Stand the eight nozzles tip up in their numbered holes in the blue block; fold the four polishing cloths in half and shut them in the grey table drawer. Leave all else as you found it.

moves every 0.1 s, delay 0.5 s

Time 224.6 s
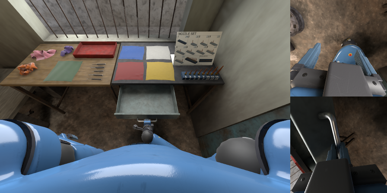C557 R501699319501575566500566425011e568649238 L360695276500600500571500570094e434651252 E500558

R500500500500500500513
hold
hold
hold
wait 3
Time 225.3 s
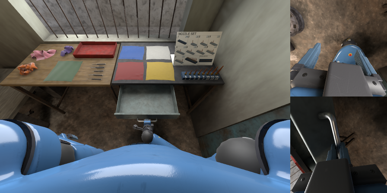C557 R501699319501575566500566425011e568649238 L360695276500600500571500570094e434651253 E500558

hold
R500499499499500500500
hold
R499500499
hold
R500500500
L500500500500500500460
R501496498 L501498505500502501460
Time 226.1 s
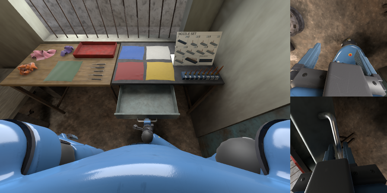C557 R501699319501576565500565424024e568649238 L360695276500600500571500570094e434651253 E500558

R502491494500500500513 L504495513501506502460
R502486492 L507492521502510502500
R501481492 L509489528502513503461
R500477495499501500500 L510488532502514504500
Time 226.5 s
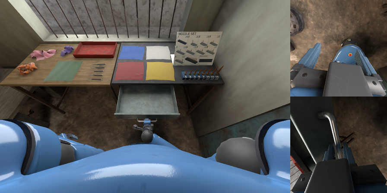C557 R501699319501576565500565424024e568649238 L360695276500600500571500570094e434651253 E500558

R499476500498501500500 L510488532502515504500
R498476503497500500500 L510488532503515504500
R497476504497500500500 L511488532503515504500
R497476505498500500500 L511488532502515504500
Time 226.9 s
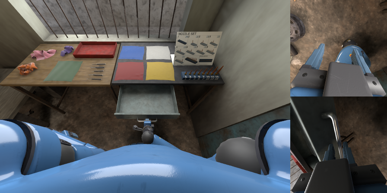C557 R502694316501576565500565424028e570649238 L362692283497600501579501562068e435651253 E500558

R497475505498500500500 L510488532502515504500
R498477506497500500500 L510488533503515503500
R497480509496500500512 L511488533503515503500
R497483512496500500500 L511488532502515504500
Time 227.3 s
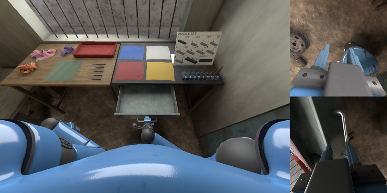C557 R501684316501578563499563422037e569649238 L366687297492599506590505542050e437651254 E500558

R497486515496500500500 L511488532502514504500
R496490518495500500500 L510487533503514504500
R495493521494500500500 L510487533503515504500
R495495523494500500500 L511488532502515504500
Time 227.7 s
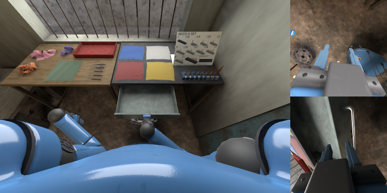C557 R500673319500581559499559419037e563650240 L371681311488599512597510520050e436651256 E500558

R496496523494500500500 L511488532502515504500
R496495523494500500500 L512489531502515503500
R496495523494500500500 L514491530501515502500
R496495523494501500500 L516493527499515501500
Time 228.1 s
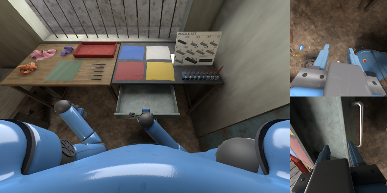C557 R498668326500585553499553415049e554651246 L376676326485597518599516499050e434651260 E500558

R496495522494500500500 L517495524498515501500
R496495522494500500500 L518497523497515501500
R496495523494500500500 L519498522496515500500
R496496523494500500500 L520498522496515500500
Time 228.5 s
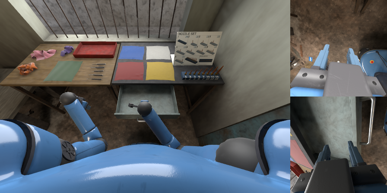C557 R496666336500589545499545411049e544651256 L382671340484596524595521476050e432650266 E500558

R496497523495500500500 L519498522497515500500
R496499523495500500500 L519498522497515500500
R496499523495500500500 L519497522496515500500
R496500524495500500500 L519497522496515500500
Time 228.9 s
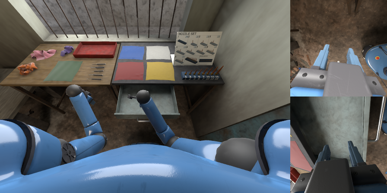C557 R495664346500593536499536407049e537649267 L389669351488597523586521454050e430648273 E500558

R496501524495500500500 L519498522496515500500
R496501523495500500500 L519498521496515500500
R496501523495499500500 L519497521496515500500
R496501523495499500500 L519497522497515500500
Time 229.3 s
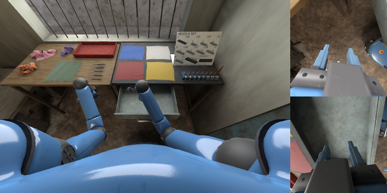C557 R493663357500596528499528404049e531644279 L398669360493598520573518434050e430645281 E500558

R496501523495500500500 L518498522497515500500
R496501524495500500500 L518498522496515500500
R496501524495500501500 L519497522496515500500
R496501524495500501500 L519497521497515500500
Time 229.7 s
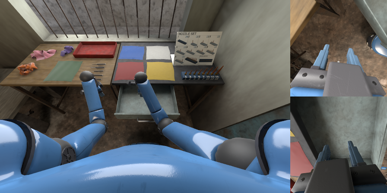C557 R491664366501598521499521402049e527638290 L406668369496599515558514420050e430641290 E500558

R496501523495500500500 L519497521497515500500
R496501523496500500500 L518497521496515500500
R496501523496499500500 L518497522496515501500
R497500520496499500500 L516498518497513501500
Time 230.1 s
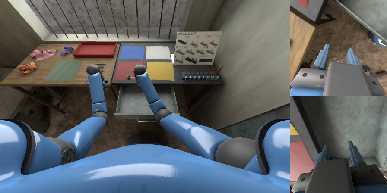C557 R490665378501599511500511401049e524630301 L415667380499600509535508407050e431636300 E500558

R498500514497500500500 L511498512498509500500
R498500507 L506498506499505500500
hold
R500499499 L500499500
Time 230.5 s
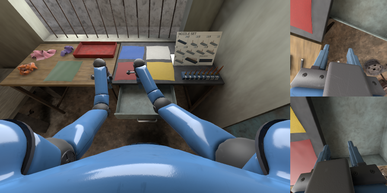C557 R488666389500600503500503400049e521618313 L423666389500600502513502401050e434628310 E500558

hold
hold
hold
hold
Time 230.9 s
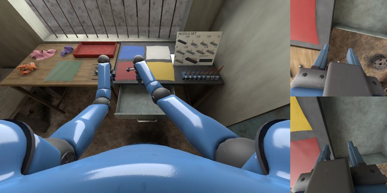C557 R487666394500600500500500400049e519606321 L428665394499600499500499400050e436622316 E500558

B502500500
B506500500
B511500500
B515499500
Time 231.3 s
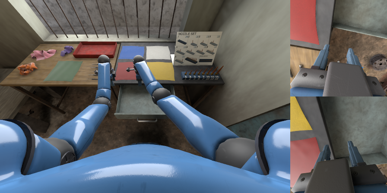C557 R487666394500600500500500400049e519607321 L428665394500600500501500400050e436622317 E500558

B518499500
B521499500
B524499500
B526499500
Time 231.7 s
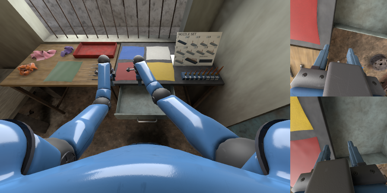C557 R487665394500600500500500400049e519607321 L428665395500600500501500400050e436622317 E500558

B527499500
B529499500
B530499500
L500500500 B531499500
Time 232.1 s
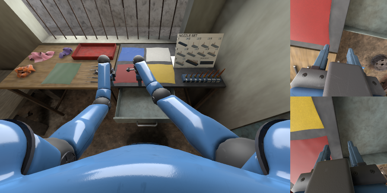C557 R487666394500600500500500400049e519607319 L427665394500600500501500400050e436622315 E500558

B530499500
B529499501
B528499501
B526499500
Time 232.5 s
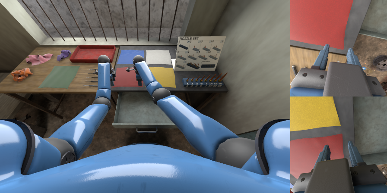C557 R487666394500600500500500400049e519607319 L428665394500600500501500400050e436622315 E500558

B524499500
B521499500
B518499500
B514500500
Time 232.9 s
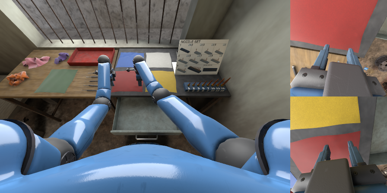C557 R487666394500600500500500400049e519607319 L427665394499600500501500400050e436622315 E500558

B510500500
B506500500
hold
hold
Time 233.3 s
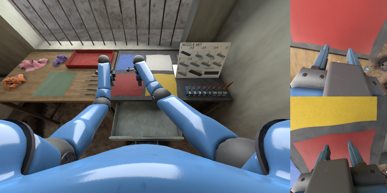C557 R487666394500600500500500400049e519607320 L427665394500600500501500400050e436622316 E500558

hold
hold
hold
hold
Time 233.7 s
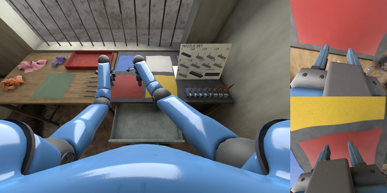C557 R487666394500600500500500400049e519607320 L428665394500600500501500400050e436622316 E500558

R499505502500499500500 L501505499
R498510502 L501510497500499500500
R498512501500499500500 L501513497
R499513500 L500514499
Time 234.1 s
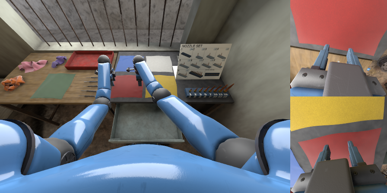C557 R487665394500600500500500400049e519607321 L427665394500600500501500400050e436622317 E500558

R500512500 L500513500
R500510500 L500510500
R500506500 L500507500
R500504500 L500504499
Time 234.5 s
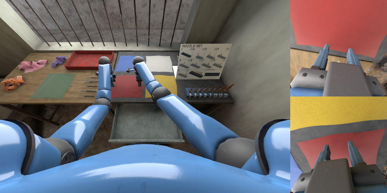C557 R486669394500600500501500400049e519605321 L428668394500600500502500400050e436623316 E500558

hold
hold
hold
hold
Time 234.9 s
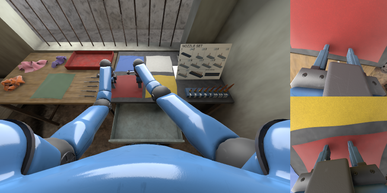C557 R486674394500600500502500400049e518604322 L428674394500600500502500400050e436624315 E500558

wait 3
R500500499
R500501499 L500501499
R500502500 L501502499
L500502500
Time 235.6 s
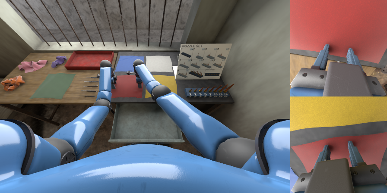C557 R486674395500600500502500400049e518603322 L428674393500600500501500400050e436624315 E500558

R500501500 L500502500
hold
R500502500500500501493 L500502500500500500493
L500503500
R500502500500500500500
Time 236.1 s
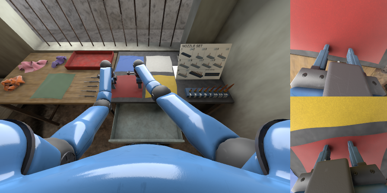C557 R486675395500600500502500400049e518603323 L428675393500600500502500400050e436625314 E500558

hold
hold
R500503500
R500503500500500500494 L500504500500500499494
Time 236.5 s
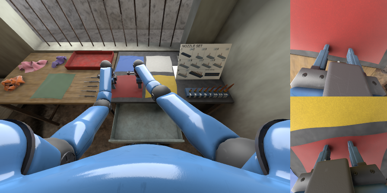C557 R486675395500600500502500400049e518603323 L428675394499600500502500400050e436625315 E500558

hold
R500502500 L500503500
hold
R500503501500500500494 L500503500500500500493
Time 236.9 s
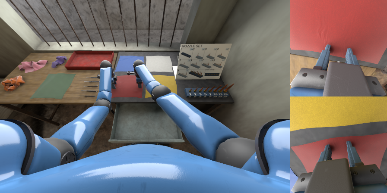C557 R486675395500600500502500400043e518603323 L428675394499600500502500400044e436625315 E500558

hold
hold
R500502500
R500502500500500500493 L500504501500500500494
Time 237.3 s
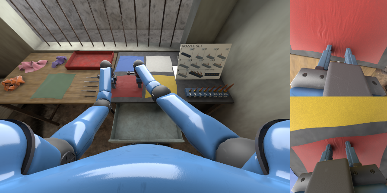C557 R486675395500600500502500400037e518604323 L428675394500600500502500400039e436625315 E500558

hold
L500503500
R500503501
R500503501499500500494 L500503501500500500493
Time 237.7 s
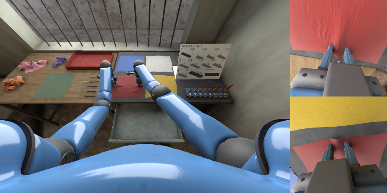C557 R486675395500600500502500400032e518603323 L428675394500600500502500400032e436625315 E500558

hold
hold
R501502500
R501502500500500500493 L500503500500500500494
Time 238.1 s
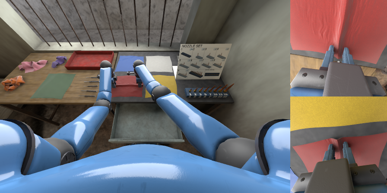C557 R486675395500600500502500400025e518604323 L428675394500600500502500400026e436625315 E500558

hold
R500503500
hold
R500503500500500500495 L500503500499500500494
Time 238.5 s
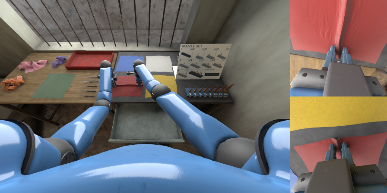C557 R486675395500600500502500400019e518602324 L428675394500600500502500400020e436625315 E500558

R500502500
hold
hold
R500503500500500500495 L500504500500500500495
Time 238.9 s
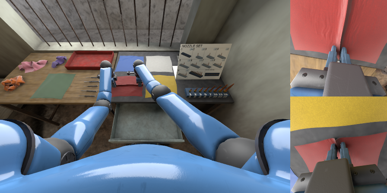C557 R486675395500600500502500400013e518603323 L428675394500600501502501400015e436625315 E500558

hold
hold
R500502500
hold
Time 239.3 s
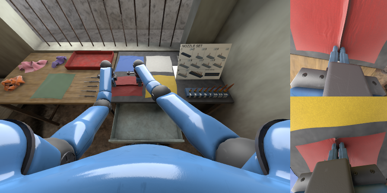C557 R486675395500600500502500400007e518603323 L428675394499600500502500400007e436624315 E500558

hold
R500503500
L500503499
hold
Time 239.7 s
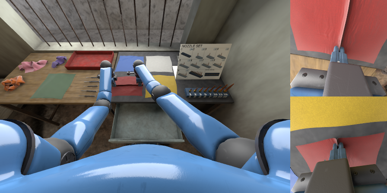C557 R486675395500600500502500400002e518603323 L428675394499600501502501400003e436625315 E500558

hold
R500498500502500501500 L500498499501500499500
R501492500504500501500 L500493499504500500500
R501485499506500500500 L499485499506500500500
R500479498508500500500 L500480497508501500500
R501478497509500500500 L500478497509501500500
R501479497509500500500 L500478497508500500500
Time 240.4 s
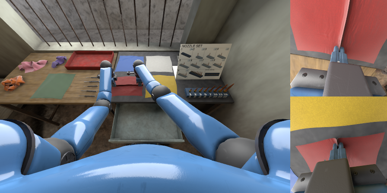C557 R486675395500600500502500400002e518603323 L428675394499600501502501400003e436625315 E500558

R502480497508500500500 L500479497508500500500
R503480496508500500500 L501481497508500500500
R504481494508500500500 L502481495508500500500
R505481493508500500500 L504481494508500501500
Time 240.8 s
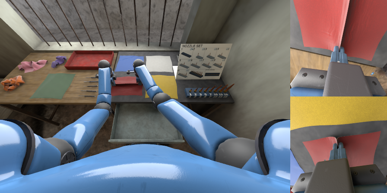C557 R486670394500600508502508400002e520614316 L428670393500600507502507400003e436629310 E500558

R506482492508500500500 L505482492508500501500
R507483491507500500500 L506482491508500500500
R507483491507501500500 L506483491507500500500
R508483491508501500500 L507483491507500500500
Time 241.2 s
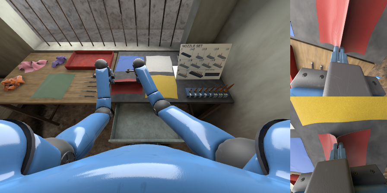C557 R487660393499597522502522403002e521622310 L428660391500598522501522402003e437633305 E500558

R509485489507500499500 L508485490507500500500
R510487489506500499500 L509487489506500501500
R511490489505501500500 L510489489505500501500
R512493488504501500500 L511492488504500500500
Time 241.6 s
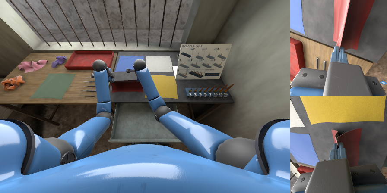C557 R489652389498594534502534406002e523628304 L430652388500594534501534406003e438637300 E500558

R513496487 L512496488503500500500
R515498486502500500500 L514499487502500500500
R516499485502500500500 L515500486
R516500485 L515501485501501500500
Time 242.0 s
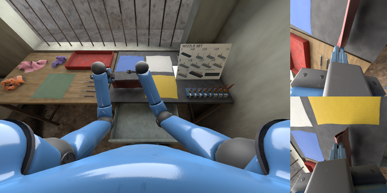C557 R493645385499590544501544410002e525633298 L434645384500590543501543410003e439640294 E500558

R516501485501501499500 L515501486
R515501486 L515501486501500501500
R515501486501500500500 L515501485502500501500
R516501485501500500500 L515502485
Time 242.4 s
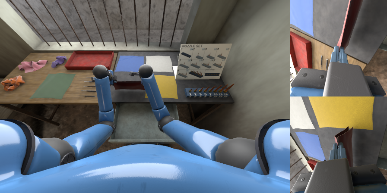C557 R498643379498588548501548412002e529637292 L439643378500588548501548412003e442643289 E500558

R516501485502501499500 L515501485501500500500
R516500485 L515501486
R516500485501500500500 L515501486501500500500
R515501486501500500500 L515501486
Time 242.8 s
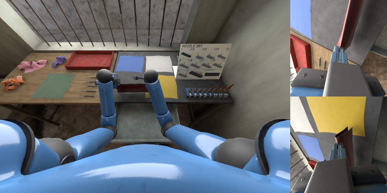C557 R504643373499587550500550413002e533641287 L445643373501587549500549413003e444645283 E500558

R516501486 L515502485501500500500
R516500486501501500500 L515501485
R516501485502501500500 L515501485501500500500
R516501485 L515501486
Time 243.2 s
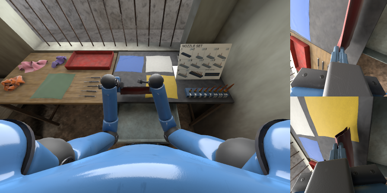C557 R511643366499586551500551414002e537645280 L452643366501586551500551414003e446647277 E500558

R515501486501500499500 L515503486501500501500
R514502486501500499500 L514503486501500501500
R513505487 L512506487
R511507488 L510508489
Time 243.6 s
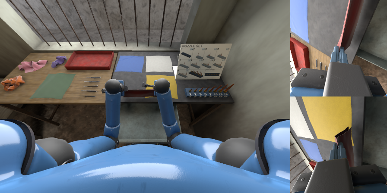C557 R519644359499585553500553415002e541648273 L460643359501585553500553415003e447649271 E500558

R508510490499500500500 L508512490499500500500
R506514491498501500500 L505515491498500500500
R503517492498501500500 L502518492497500500500
R501519493497500500500 L501520494497500500500
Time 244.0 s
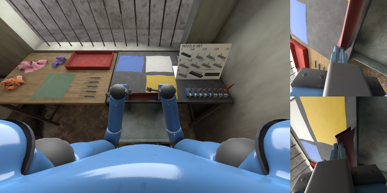C557 R525644352500584555500555416002e545650266 L466644352501584554499554416003e448650265 E500558

R501521494497500499500 L500522494497500501500
R501521494497500499500 L500522494497500501500
R500521494496500500500 L500523493496500500500
R500522494496500500500 L499522494496500500500
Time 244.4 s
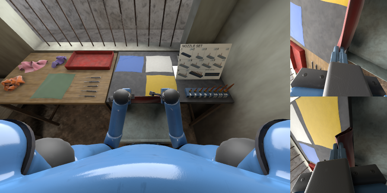C557 R529649348500585553499553415002e547651259 L470649348501585553499553415003e447651260 E500558

R500522494497500500500 L499522494496500500500
R500520494497500500500 L500521494497500501500
R500515495 L499517495497500501500
R500510497498500500500 L499511497
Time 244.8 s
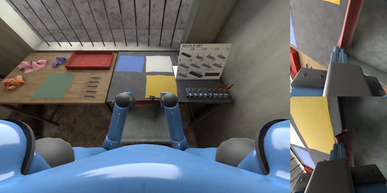C557 R529658345500587550500550413002e549651253 L470658345501587550499550413003e445651254 E500558

R500505499 L500506498
R500502500 L500503499
hold
hold
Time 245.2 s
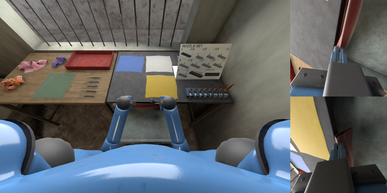C557 R529667342500589545499545411002e551652248 L470667342501589545499545411003e443652250 E500558

hold
hold
hold
hold
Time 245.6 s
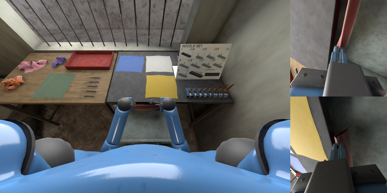C557 R529670341499590543499543410002e551652247 L470670341501590544499544410003e442652249 E500558

hold
hold
hold
hold
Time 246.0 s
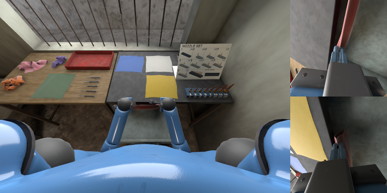C557 R529670341499590543499543410002e551652247 L470670341501590544499544410003e442652249 E500558

hold
hold
hold
hold
